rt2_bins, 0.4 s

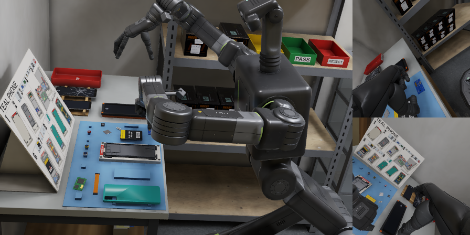R 451 -225 254, 0 0 -100, 100 0 0, 96, tips 15 -12 123, 21 106 124, 4 106 125, -13 107 122, -28 104 102. L 387 -131 38, -1 1 -100, 4 100 1, 23, tips 16 -20 107, 17 -73 107, 6 -43 74, -10 -40 65, -21 -39 59. Base. Camera 548 1324 886, -15 -86 -48, -99 11 11

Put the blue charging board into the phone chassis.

0 128 128 128 128 128 128 0 128 128 128 128 128 128 128 128 128 128 128 128 128 128 128 124 120 112 127 128 126 181 128 128 128 128 128 128 128 128 128 128 128 128 128 128 128 128 128 128
